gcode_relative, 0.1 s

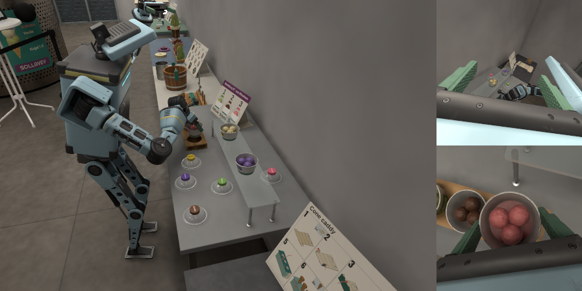R 439 33 109, 39 32 -87, 64 -77 0, 97. L 300 329 652, 56 -82 -8, -82 -57 10, 110. Base. Camera 491 -1305 915, 5 82 -58, 100 -6 0

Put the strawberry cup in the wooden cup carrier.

T1 G91 G1 X-1.4 Y-3.8 Z-8.5 A0.0 B0.0 C0.0 S93.6
